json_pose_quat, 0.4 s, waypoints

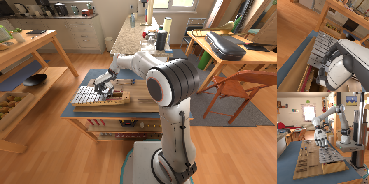R 477 408 809, -17 2 -99, 6 100 1, 6, tips 25 47 155, 26 84 156, 9 64 89, -14 60 80, -31 60 72. Base. Head 0 48. Camera 20 158 1348, 67 0 -74, 0 -100 0
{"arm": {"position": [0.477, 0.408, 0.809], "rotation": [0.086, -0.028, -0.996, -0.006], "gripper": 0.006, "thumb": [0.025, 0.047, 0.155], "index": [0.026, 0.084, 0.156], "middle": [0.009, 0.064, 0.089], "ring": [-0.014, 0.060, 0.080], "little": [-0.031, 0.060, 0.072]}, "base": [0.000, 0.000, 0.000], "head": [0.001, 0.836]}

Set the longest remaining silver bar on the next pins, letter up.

{"arm": {"position": [0.477, 0.408, 0.808], "rotation": [0.084, -0.023, -0.996, -0.002], "gripper": 0.010, "thumb": [0.024, 0.044, 0.155], "index": [0.025, 0.087, 0.156], "ring": [-0.014, 0.061, 0.080]}, "base": [0.000, -0.001, 0.000], "head": [0.003, 0.837]}
